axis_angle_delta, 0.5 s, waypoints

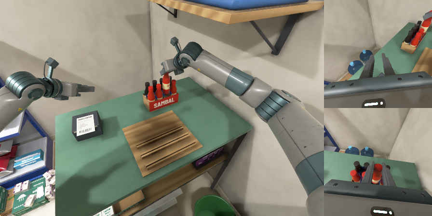R 859 -79 1069, 70 31 -65, 40 -92 0, 25. L 739 288 1066, 77 -29 -57, -34 -94 1, 27. Base. Head -5 42. Camera 140 -5 1462, 74 -6 -67, -8 -100 0

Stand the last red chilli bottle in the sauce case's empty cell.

right position: 0.0 -0.1 -5.3; gripper: 0.0
left position: 0.0 0.0 0.0
base: 0.0 0.0 0.0
